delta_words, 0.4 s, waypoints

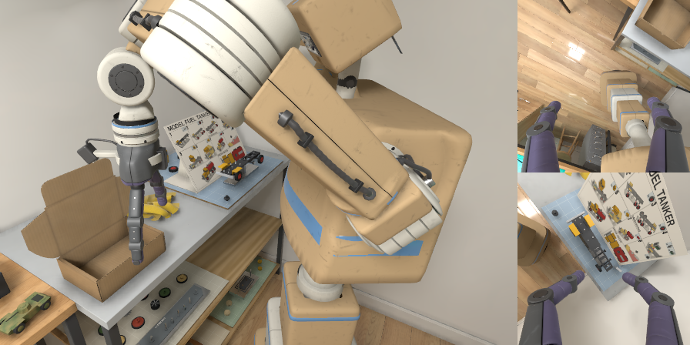R 10 332 1262, -29 94 17, -41 -28 87, 56, tips 0 -37 146, 0 36 147. L -167 313 411, 0 100 0, -4 0 100, 126, tips 0 75 146, 0 -74 147. Base. Camera 690, 1 46 89, 100 -3 0

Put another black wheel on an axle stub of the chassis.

R right 0 tipaway 0 open 1t500500500i500500500 L right 0 B485490642
